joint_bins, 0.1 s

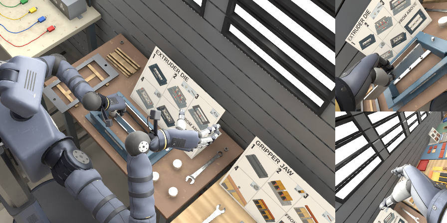R joints 42 90 16 128 68 -91 121, 430 -392 1480, 86 32 -40, 36 -93 3, 96, tips 15 -12 123, 21 106 124, 4 106 125, -13 107 122, -28 104 102. L joints 49 16 -77 124 16 -109 73, 399 2 993, 0 7 -100, -99 14 1, 0, tips 16 -39 123, 22 -55 126, 4 -52 125, -12 -49 122, -28 -51 109. Torso joints 801. Base. Camera -118 -780 2677, 36 34 -87, 76 -65 6

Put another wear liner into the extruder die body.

128 128 128 128 128 128 128 255 128 128 128 128 128 128 128 128 128 128 128 128 128 128 128 127 122 125 124 125 126 130 0 128 128 128 128 128 128 128 128 128 128 128 128 128 128 128 128 128 128 128
